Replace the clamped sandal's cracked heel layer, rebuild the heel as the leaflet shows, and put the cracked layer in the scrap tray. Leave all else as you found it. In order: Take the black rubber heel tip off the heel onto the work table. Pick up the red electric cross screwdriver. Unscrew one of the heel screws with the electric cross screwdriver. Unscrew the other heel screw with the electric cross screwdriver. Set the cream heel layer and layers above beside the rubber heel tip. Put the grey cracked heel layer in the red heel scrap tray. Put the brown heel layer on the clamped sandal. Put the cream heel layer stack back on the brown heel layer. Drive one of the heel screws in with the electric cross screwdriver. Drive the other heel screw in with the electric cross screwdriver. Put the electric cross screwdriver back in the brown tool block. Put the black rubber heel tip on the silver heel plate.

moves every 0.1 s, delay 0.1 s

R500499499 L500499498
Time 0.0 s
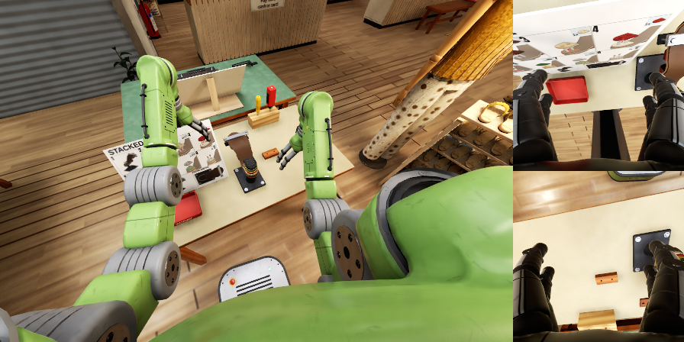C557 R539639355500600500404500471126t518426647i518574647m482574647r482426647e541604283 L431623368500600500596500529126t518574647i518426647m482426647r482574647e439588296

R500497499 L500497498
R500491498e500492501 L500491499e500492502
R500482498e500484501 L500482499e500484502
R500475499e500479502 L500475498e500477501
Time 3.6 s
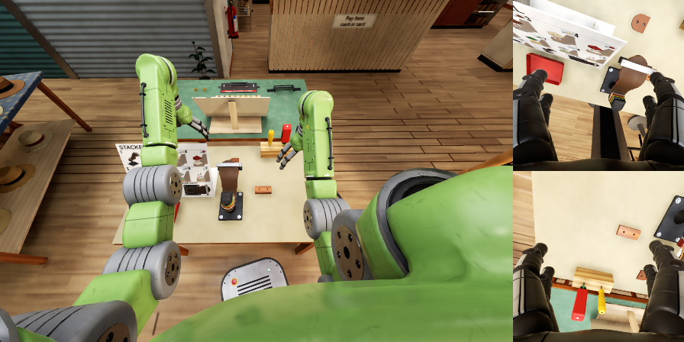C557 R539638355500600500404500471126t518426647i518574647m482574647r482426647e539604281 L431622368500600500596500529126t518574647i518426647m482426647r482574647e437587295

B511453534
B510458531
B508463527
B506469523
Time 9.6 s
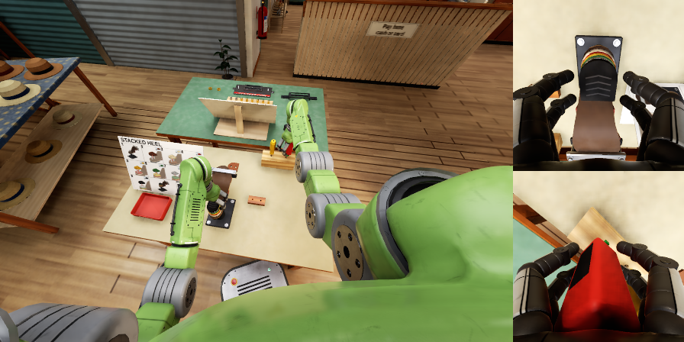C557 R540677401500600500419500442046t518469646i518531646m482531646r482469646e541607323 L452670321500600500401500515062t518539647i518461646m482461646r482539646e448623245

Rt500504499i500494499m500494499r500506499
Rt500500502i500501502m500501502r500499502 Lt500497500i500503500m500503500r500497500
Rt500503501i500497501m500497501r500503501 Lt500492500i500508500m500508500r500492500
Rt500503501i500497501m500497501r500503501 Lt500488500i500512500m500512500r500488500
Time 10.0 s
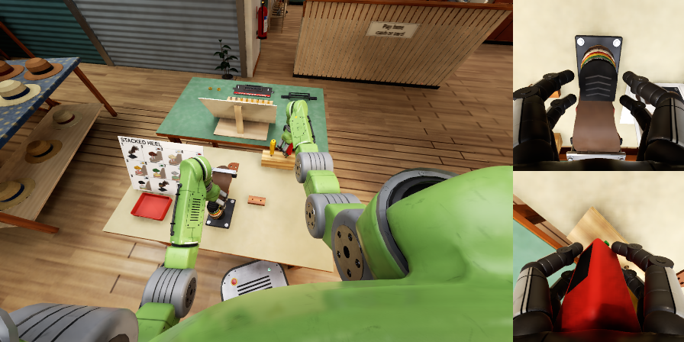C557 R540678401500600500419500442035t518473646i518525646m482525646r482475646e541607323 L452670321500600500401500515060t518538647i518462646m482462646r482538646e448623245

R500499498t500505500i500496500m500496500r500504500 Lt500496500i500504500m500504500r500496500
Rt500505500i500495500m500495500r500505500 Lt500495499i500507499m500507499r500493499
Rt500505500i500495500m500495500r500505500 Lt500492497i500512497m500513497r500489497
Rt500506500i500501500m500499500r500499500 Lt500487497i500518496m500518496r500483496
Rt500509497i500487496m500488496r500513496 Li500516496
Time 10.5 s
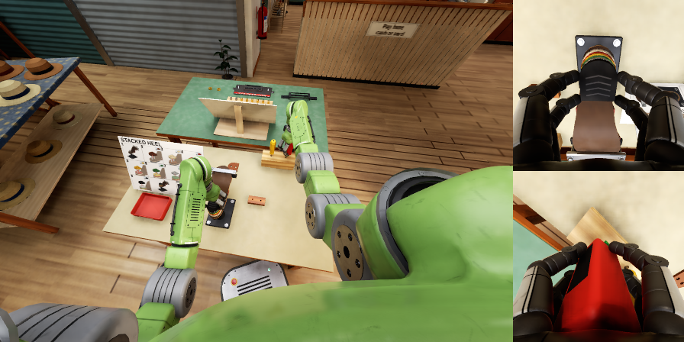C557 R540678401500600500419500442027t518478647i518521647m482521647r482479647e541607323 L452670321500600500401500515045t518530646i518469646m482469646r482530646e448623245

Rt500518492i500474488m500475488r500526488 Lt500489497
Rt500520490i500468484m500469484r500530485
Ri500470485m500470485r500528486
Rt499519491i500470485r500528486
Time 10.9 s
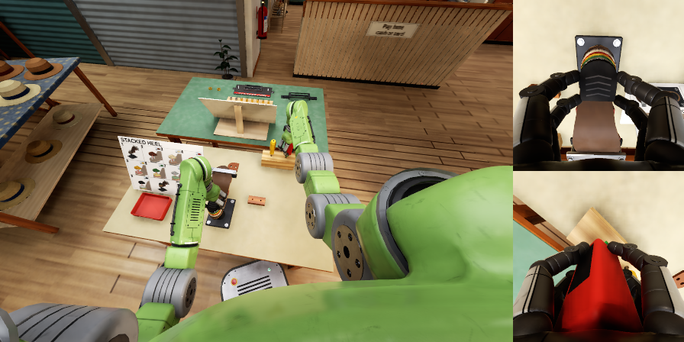C557 R540678400500600500419500442021t519482646i518519646m482518646r482482645e541607323 L452670321500600500401500515043t518529646i518470646m482470646r482529646e448623245

Ri500470485r500529486
Rt499520491i500469485m500470486
Ri500468484m500469485r500530485
Rt499521490m500469484
Ri500467483m500468484r500531484
Rr500532484
hold
L499495499
R500496499 L499491499
R500488499 L500488499
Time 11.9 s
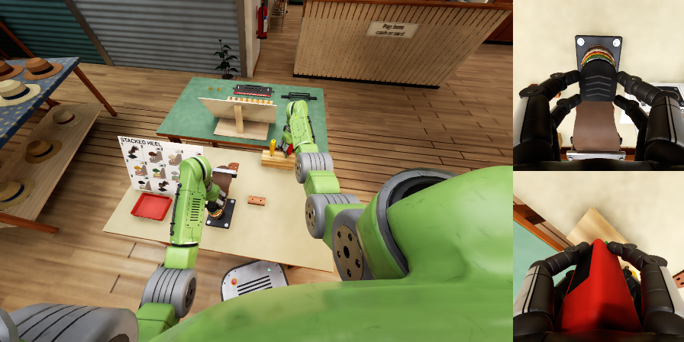C557 R540678400500600500419500442020t519482646i518518646m482518645r482482645e541607323 L452669321500600500401500515043t518529646i518470646m482470646r482530646e448622245

R499479498 L500490498e500499504
R499471498500500500500 L500490498e500500504
R499466498 L499491498
R500463499 L499494498
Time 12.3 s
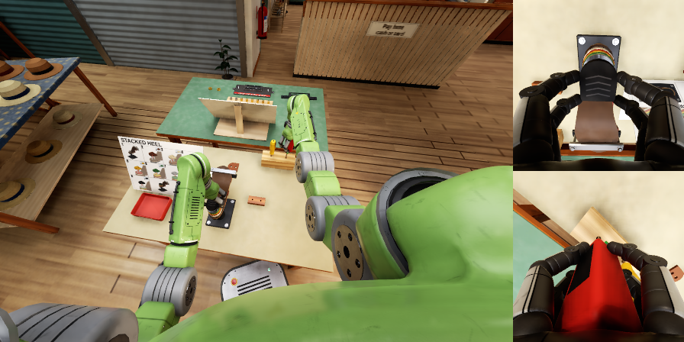C557 R540670400500600500419500442020t519482646i518518646m482518645r482482645e541606322 L452665321500600500401500515043t518529646i518470646m482470646r482530646e448622245

R500465498
R500469499
R499476498
R499486498
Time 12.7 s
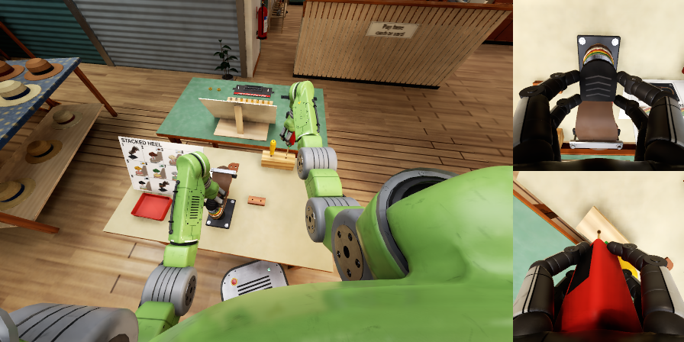C557 R540657400500600500419500442020t519482646i518518646m482518645r482482645e541601323 L452665321500600500401500515043t518529646i518470646m482470646r482530646e448622246

hold
hold
R500497499
hold
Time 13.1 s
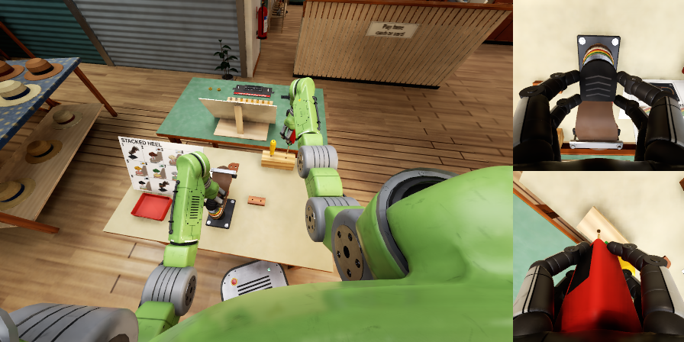C557 R540655400500600500419500442020t519482646i518518646m482518645r482482645e541600323 L452665321500600500401500515043t518529646i518470646m482470646r482530646e448622246

R496494496500497500500 L496497498
R489489491500493500500 L490493497
R479482485500487500500 L477494496
R470477479500481500500 L461499493
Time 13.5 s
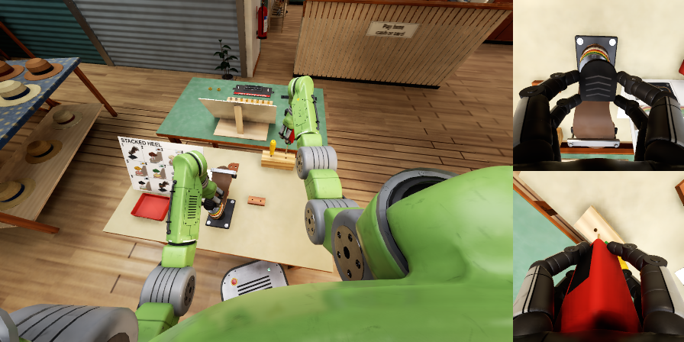C557 R537652398500600500423500436020t519482646i518518646m482518645r482482645e540599322 L448663320500600500401500515043t518529646i518470646m482470646r482530646e447621245

R462476475500478500500 L452509491
R457480472500476500500 L450518492
R455484471499475500500 L456529493
R455486470499475500500 L465538495
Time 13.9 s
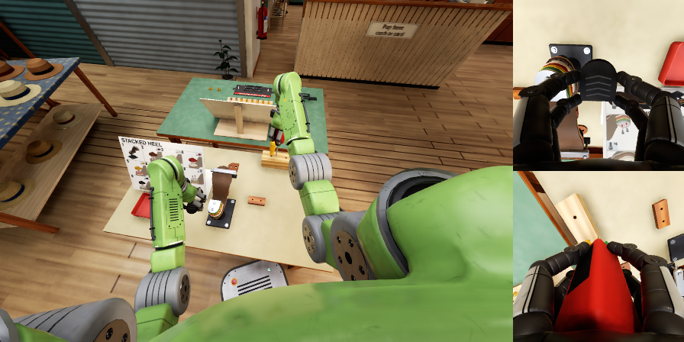C557 R521643388500600501449501414020t519482646i518518646m482518645r482482645e534598314 L429669318501600500401501515043t518529646i518470646m482470646r482530646e445622244

R456486470499475500500 L473546496
R456486470499475500500 L479549496
R456486470499475500500 L486547497
R455486470499475500500 L493540498
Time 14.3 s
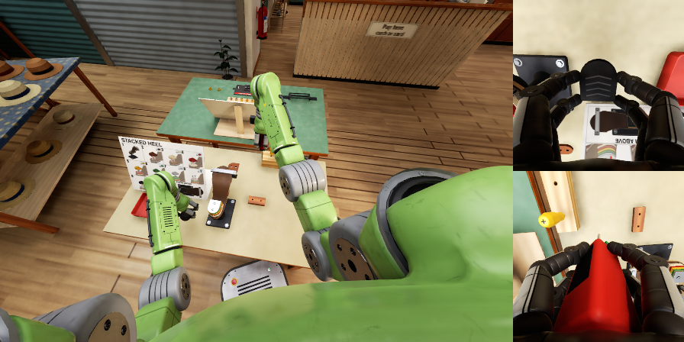C557 R502638376500600501483501401020t519482646i518518646m482518645r482482645e527596305 L418689316501600499401501515043t518529646i518470646m482470646r482530646e443629243

R455486470499475500500 L498532498
R456486470499475500500 L500524499
R457489470500475500500 L501519499
R456493469500475501500 L502517500
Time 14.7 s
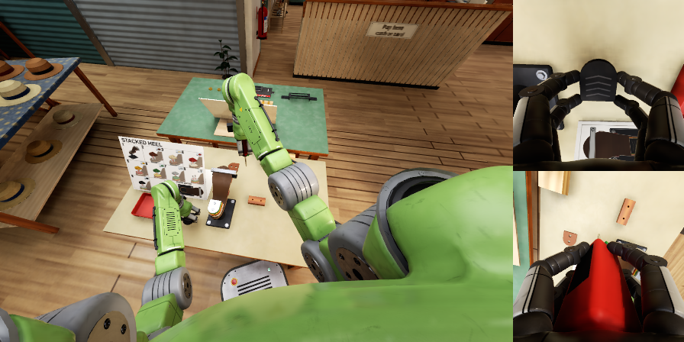C557 R483632364500600501521500402020t519482646i518518646m482518645r482482645e520592299 L417702317500600500401500515043t518529646i518470646m482470646r482530646e442633244

R460497465499476500500 L501517499
R466498460499476500500 L501515499
R471500455500475501500e493509480 L501511499e500501501
R473500453500475501500e494514480 L501505499e499498502
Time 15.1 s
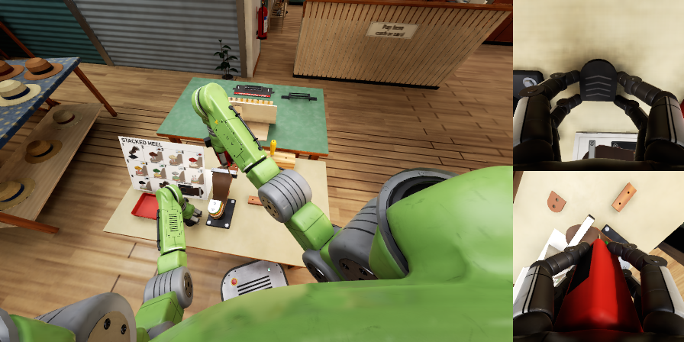C557 R466632348501600500555500416020t519482646i518518646m482518645r482482645e514590292 L417709316500600500401500515043t518529646i518470646m482470646r482530646e443635244

R476500453499476500500e494510482 Lt500495499i500508498m500509498r500492498e500498501
R477500455499477500500e495505483 Lt500499500i500500501m500500501r500499500
R480501462499481500500i501467482m501468483r501531484 L501500499t500501500i500499500m500499500r500501500
R485500472499486500500i501467482m501468483r501531484 Lt500501500i500498500m500498500r500501500
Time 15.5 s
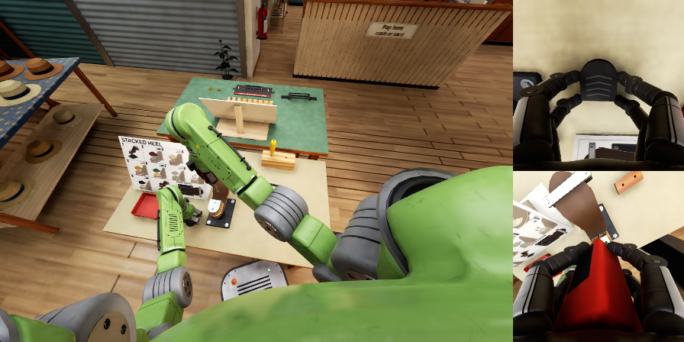C557 R455632329500600501581500441020t519482646i518518646m482518645r482482645e512595284 L417709317500600500401500515045t518530646i518469646m482469647r482531646e442634245

R492499483499491500500i501467483m501468484r501531484 Lt500502500i500498500m500498500r500502500
R498499493i501467483m501468484r501531484 Lt500502500i500497500m500497500r500502500
Ri501467483m501468484r501531484 Lt500509500i500490500m500490500r500509500
Ri501467483m501468484r501531484 Lt500509500i500488500m500488500r500512500
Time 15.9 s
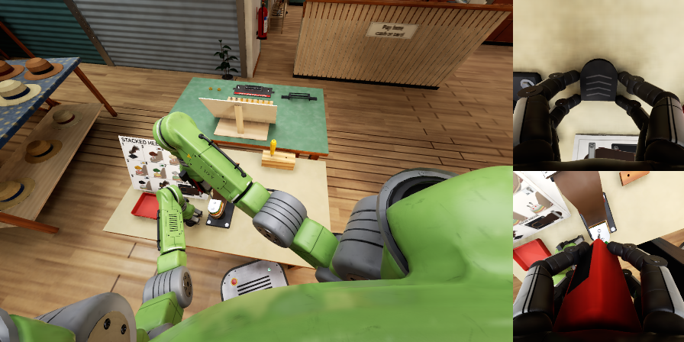C557 R452632323501600500587500450020t519482646i518518646m482518645r482482645e511594280 L417709317500600500401500515049t518533646i518468646m482467646r482532646e442634245

R501498499i501467483m501468484r501531484 Li500487500m500488500r500512500
Ri501467483m501468484r501531484 Li500490500m500491500r500509500
R501498499t499522489i501467482m501468483r501531484 Lm500494500r500506500
Ri501467482m501468483r501531484
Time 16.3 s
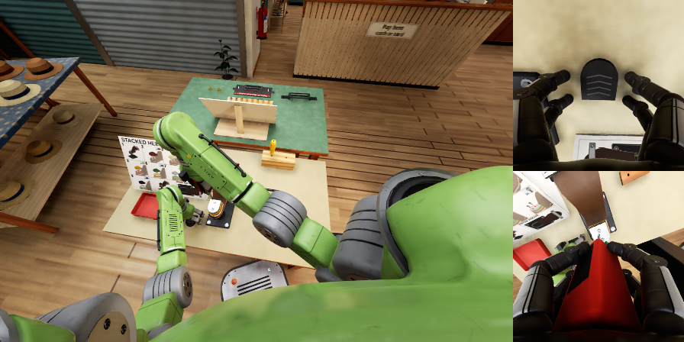C557 R452632322500600500587500450020t519482646i518518646m482518645r482482645e511594280 L417709317500600500401500515070t518541646i518455646m482455646r482544646e442634245

R502499500i501467483m501468484r501531484 Li500499500m500499500r500502501
Ri501467483m501468484r501531484 Li500501500r500500501
Ri501467482m501468483r501531484 Li500502501m500502501r500499501
R501498499i501467482m501468483r501531484 Li500505500m500504500r500498500
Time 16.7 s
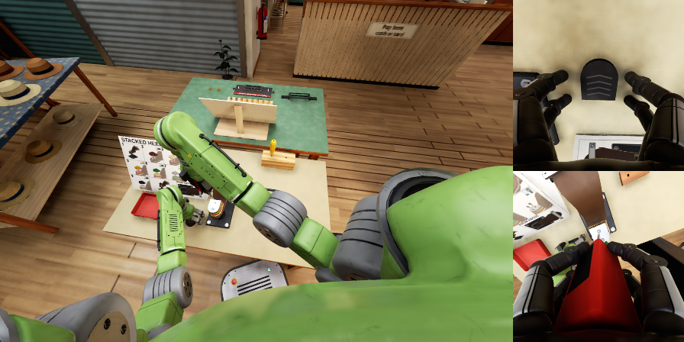C557 R452632323500600500587500450020t519482646i518518646m482518645r482482645e511594280 L417709317500600500401500515072t518541646i518453646m482454646r482546646e442634245

Ri501467482m501468483r502531484 L501499499t500502500i500503500m500503500r500499500
Ri502467482m502468483r502531484 L500491499i500503500m500503500
Ri502467482m502468483r502531484 L500480500
Ri502467482m502468483r502531484 L501466500501502499500r500498500
Ri502467482m502468483r502531484 L501456500502505498500
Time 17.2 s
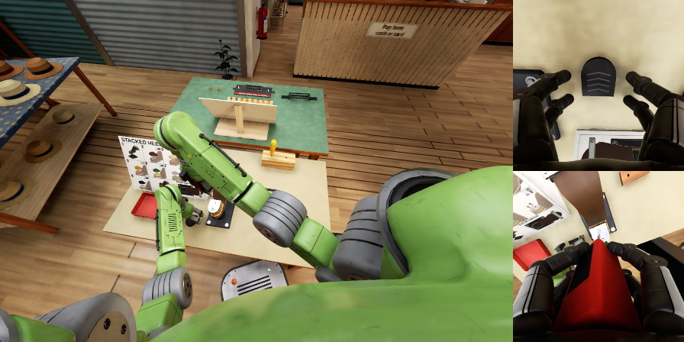C557 R452632323500600500587499450020t519482646i518518645m482518645r482482645e512594280 L417703317500600501401500516070t518543646i518457646m482457647r482545646e443632243

Ri502467482m502468483r502531484 L501450503506512495500
Ri502467482m502468483r502531484 L501449506509520491500
Ri502467482m502468483r502531484 L501449507511525489500
Ri502467482m502468483r502531484 L500448509513527488500
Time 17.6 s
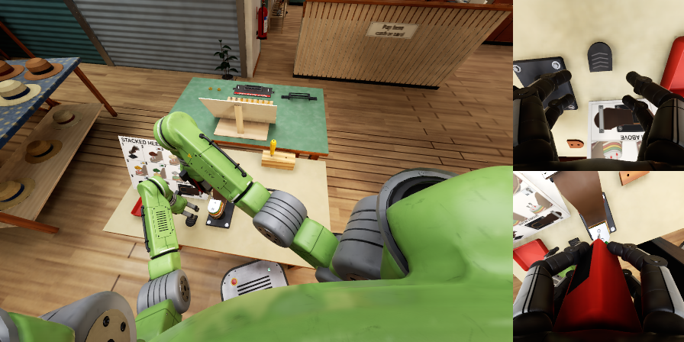C557 R452632323500600500587500450020t519482646i518518645m482518645r482482645e511594280 L417685318508599508405505532070t518543646i518457646m482457647r482543646e442629242

Ri502467482m502468483r502531484 L500449509513527487500
Ri502467482m502468483r502531484 L501449509513527487500
Ri502467482m502468483r502531484 L506450509514528487500
Ri502467482m502468483r502531484 L513453510514529487500
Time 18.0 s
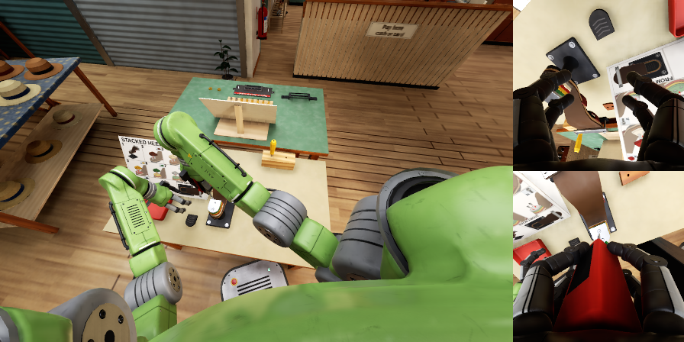C557 R452632323500600500587500450020t519482646i518518645m482518645r482482645e511594280 L418663323532593520427510568070t518543646i518457646m482457647r482543647e438622246

Ri502467482m502468483r502531484 L523460510514528488500
Ri502467482m502468483r502531484 L530469509513525489500
Ri502467482m502468483r502531484 L527478507509519491500
Ri502467482m502468483r502531484 L521486505506513494500
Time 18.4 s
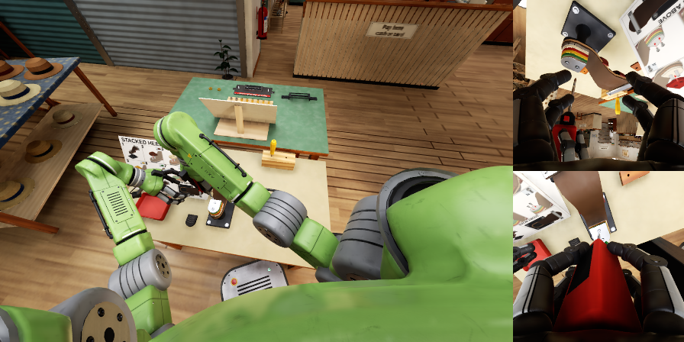C557 R452632323500600500587500450020t519482646i518518645m482518645r482482645e512594280 L429645327557580519466503594070t518543646i518457646m482457647r482543647e433612253

Ri502467482m502468483r502531484 L517493503504507497500
Ri502467482m502468483r502531484 L515497502
Ri502467482m502468483r502531484 L514499502
Ri502467482m502468483r502531484 L514500502
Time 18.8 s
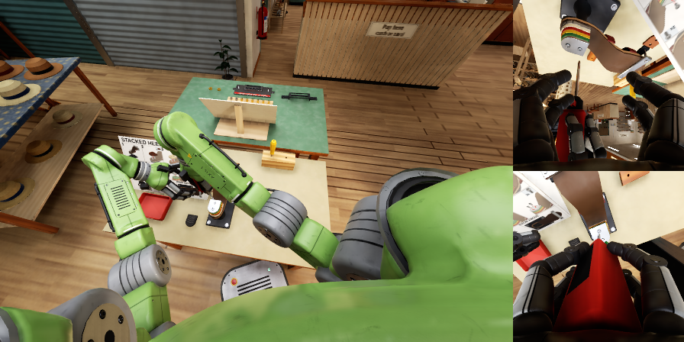C557 R452632323500600500587500450020t519482646i518518645m482518645r482482645e512594280 L435642329562577517474500597070t518543646i518457646m482457647r482543647e434613254

Ri502467483m502468484r502531485 L510499501
Ri502467482m502468483r502531484 L503500500
Ri502467482m502468483r502531484 L496499498
Ri502467482m502468483r502531484 L490499496
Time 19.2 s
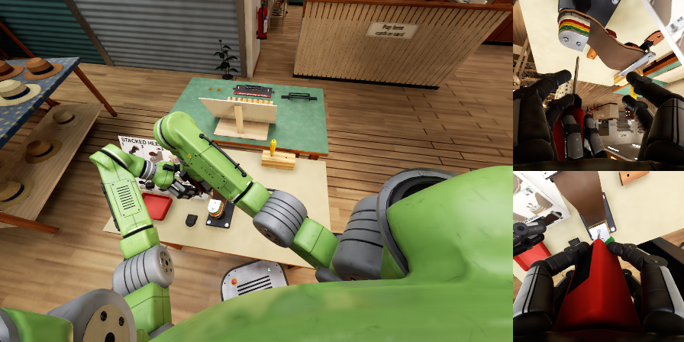C557 R452632323500600500587500450020t519482646i518518645m482518645r482482645e511594280 L438642330562577517474500597070t518543646i518457646m482457647r482543647e435614254

Ri502467482m502468483r502531484 L488499495
Ri502467482m502468483r502531484 L490500496
Ri502467482m502468483r502531484 L495499497500500500500
Ri502467482m502468483r502531484
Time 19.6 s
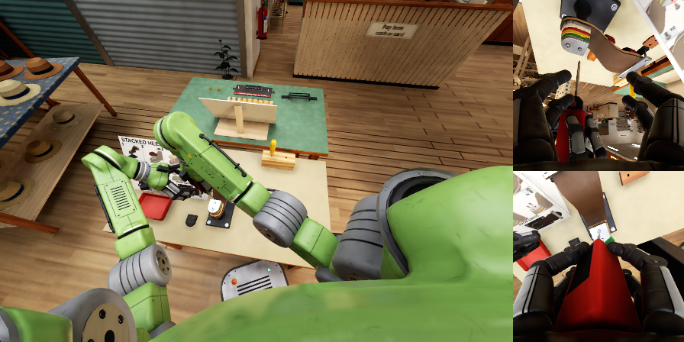C557 R452632323500600500587500450020t519482646i518518645m482518645r482482645e512594280 L433642329562576517474500597070t518543646i518457646m482457647r482543647e433612254

Ri502467482m502468483r502531484 L501499499
Ri502467482m502468483r502531484
Ri502467482m502468483r502531484
Ri502467482m502468483r502531484
Ri502467482m502468483r502531484
Ri502467482m502468483r502531484
Ri502467482m502468483r502531484 L502499500
R502499499i502467482m502468483r502531484 L503499500
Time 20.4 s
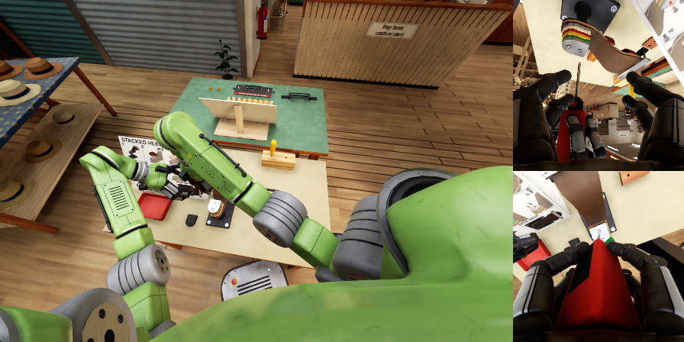C557 R452632323500600500587500450020t519482646i518518645m482518645r482482645e512594280 L433642329562576517474500597070t518543646i518457646m482457647r482543647e433612254

Ri502467482m502468483r502531484
Ri502467482m502468483r502531484
Ri502467482m502468483r502531484
Ri502467482m502468483r503531484
R502501499i502467482m503468483r503531484 L500499498499498501500t500501500i500499500m500499500r500501500
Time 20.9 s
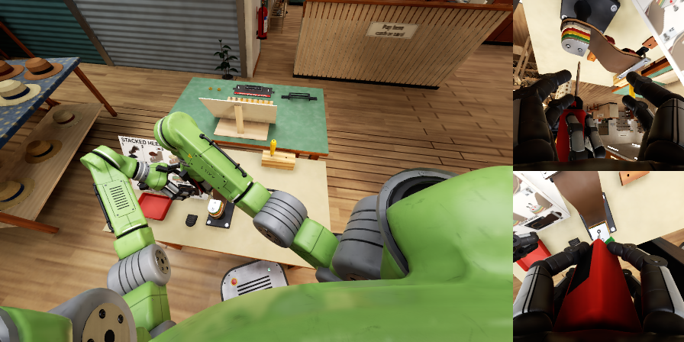C557 R452633323500600500587500450020t519482646i518518645m482518645r482482645e512595280 L433642329562576517474500597070t518543646i518457646m482457647r482543647e433612254

R502507498i503467482m503468483r503531484 L497499498498496502500
R501512498501500501500i503467482m503468483r503531484 L493499497496492503500
R501512498i503467482m503468483r503531484 L490499495494489505500m500499500
R502510498i503467482m503468483r503531484 L488499494493487506500
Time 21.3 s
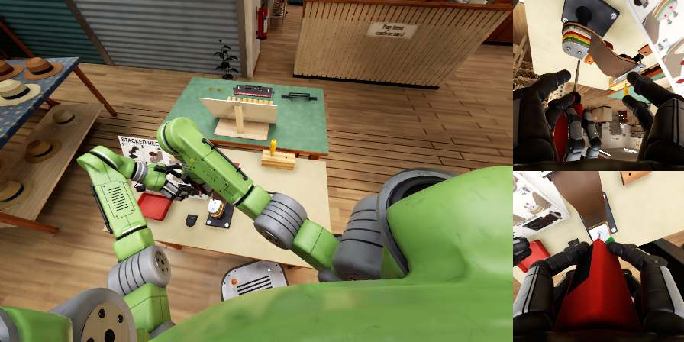C557 R452637322500600500587500450020t519482646i518518645m482518645r482482645e512597280 L430642328558579519466503594071t518544646i518457646m482457647r482544646e433612253

R502508499i503467482m503468483r503531484 L486498495493485507500
R501507499i503467482m503468483r503531484 L486498495493485507500
R501506499i503467482m503468483r503531484 L486499495492485507500
R501505499i503467482m503468483r503531484 L487501495492485507500
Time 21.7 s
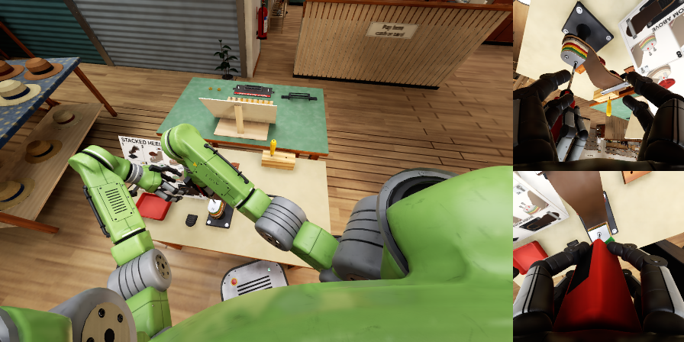C557 R452640322500600501587501450020t519482646i518518645m482518645r482482645e512601279 L424642326546586521446508583071t518544646i518457646m482456647r482544646e434613251

R502506500t498522490i503467483m503468484r503531485 L489503496492485507500
R502507500i503468483m503468484r503531484 L492503497494489506500
Ri503468483m503469484r503531484e499509501 L497502499497495503500e501499500
Ri503468483m503468484r503531484 L500501500
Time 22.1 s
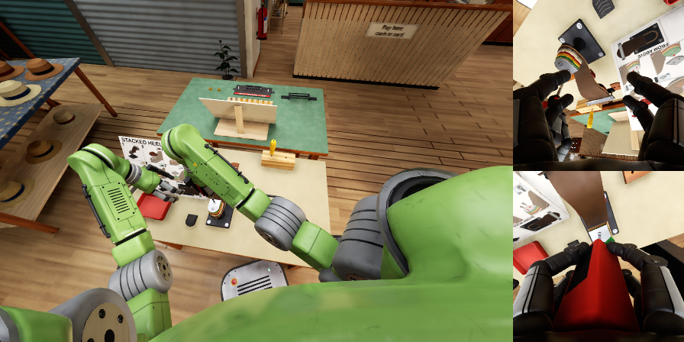C557 R452641323499600501586501450020t519482646i518518645m482518645r482482645e512601280 L418643325534592520430510571071t518544646i518457646m482456647r482544646e434613251

Ri503468483m503468484r503531484
Ri503468483m503468484r503531484
Ri503468483m503468484r503531484
Ri503468483m503468484r503531484
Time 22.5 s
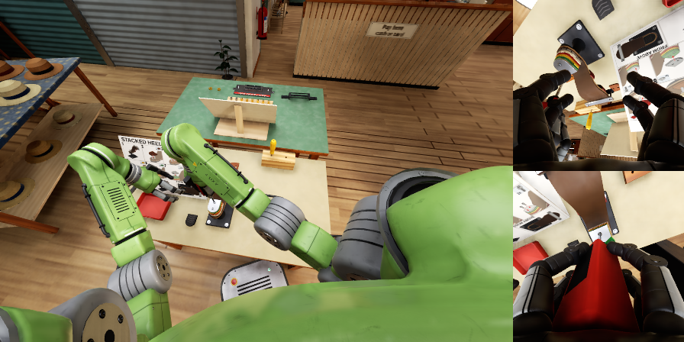C557 R452640323499600501586501450020t519482646i518518645m482518645r482482645e512602280 L418643325534592520430511571071t518544646i518457646m482456647r482544646e435612251

Ri503468483m503468484r503531484
Ri503468483m503468484r503531484
R502507499i503468483m503468484r503531484 L499502499499496502500
R502508499i503468483m503468484r503531484 L496507498496490505500
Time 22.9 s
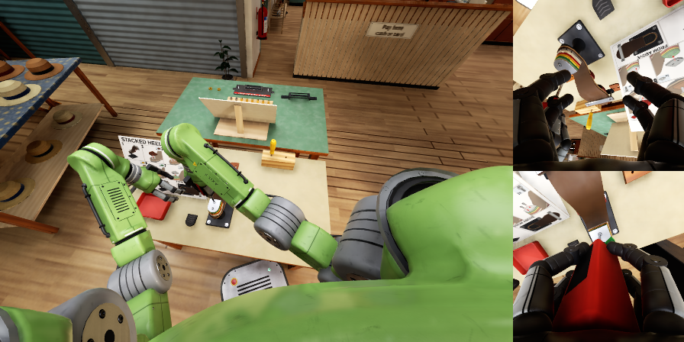C557 R452640323499600501586501450020t519482646i518518645m482518645r482482645e512602280 L418643325533592520429511570071t518544646i518457646m482456647r482544646e435612251

R502509499i503468483m503468484r503531484 L494511497493487506500
R502509499t500522490i500468484r500532484 L494513497492485507500
L495514497492485507500
L494514497493485507500
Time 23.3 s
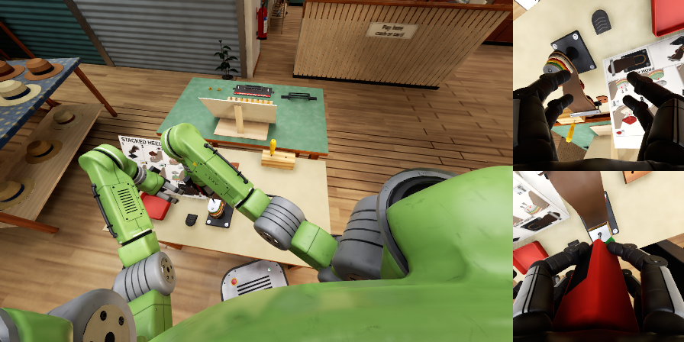C557 R451640323499600501586501450020t519482646i518518645m482518645r482482645e511602281 L415648324521596516416510553071t518544646i518456646m482456647r482544646e436614251

L494514497493485507500
R502509499 L494515497492485507500
L495514498492485507500
L495514498493486507500
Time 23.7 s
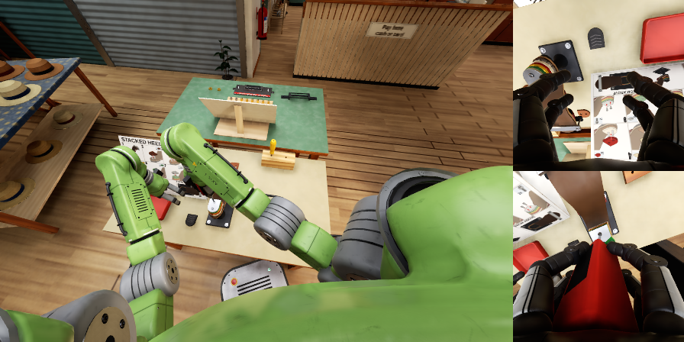C557 R451640323499600501586501450020t519482646i518518645m482517645r482482645e511602281 L412655322509599508405506532071t518544646i518456646m482456647r482544646e437617251

L496511498494488506500
L497508498495491504500
L498505499497495502500
R502510499 L500502500499498501500
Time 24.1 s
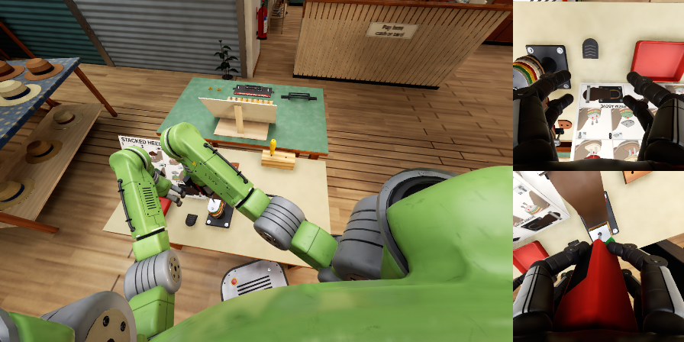C557 R451639323499600501586501450020t519482646i518518645m482517645r482482645e511602281 L410659321500600500401500516071t518544646i518456646m482456647r482544646e438618253

hold
R502510499 L500500500
hold
hold
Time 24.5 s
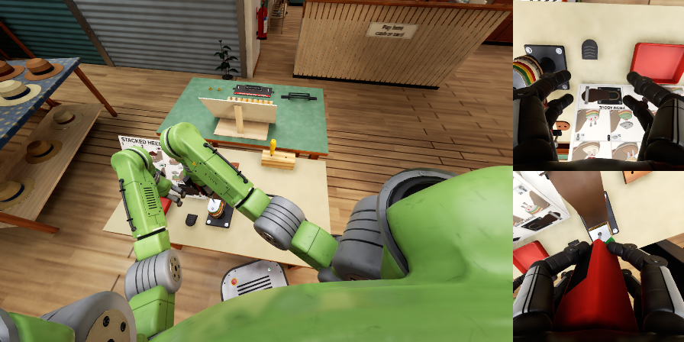C557 R451639323499600501586501450020t519482646i518518645m482517645r482482645e511602281 L410659321500600500401500515071t518544646i518456646m482456647r482544646e438619253

hold
hold
hold
L500500501
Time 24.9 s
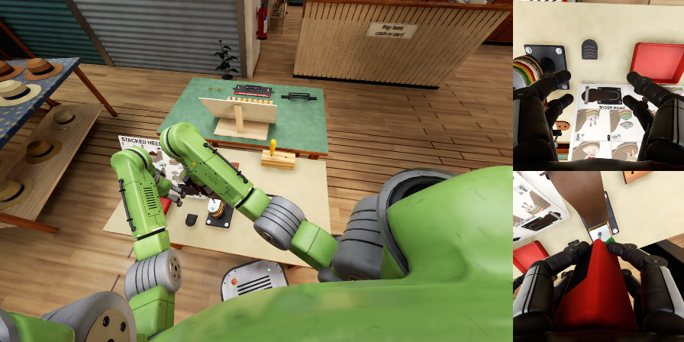C557 R451639323499600501586501450020t519482646i518518645m482517645r482482645e511602281 L410659321500600500401500515071t518544646i518456646m482456647r482544646e438619253

hold
L500500501
hold
hold
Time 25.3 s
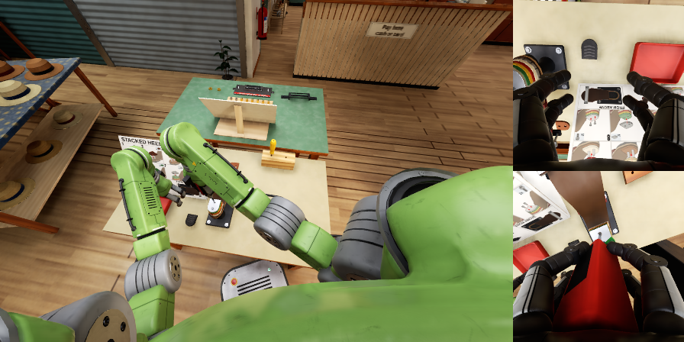C557 R451639323499600501586501450020t519482646i518518645m482517645r482482645e511602281 L410659321500600500401500515071t518544646i518456646m482456647r482544646e438619253

hold
hold
R502510500
hold
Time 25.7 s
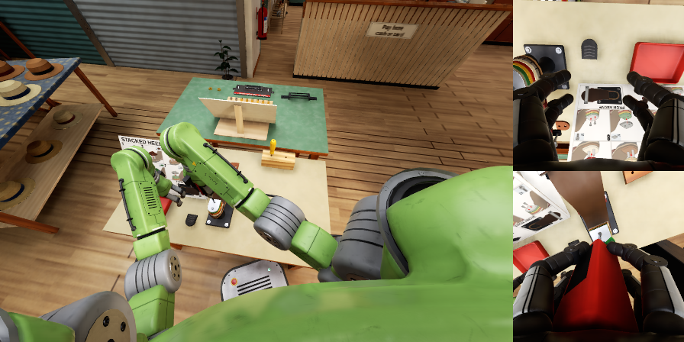C557 R451639323499600501587501450020t519482646i518518645m482517645r482482645e511602281 L410659321500600500401500515071t518544646i518456646m482456647r482544646e438619253

R502509499
hold
hold
R502508499
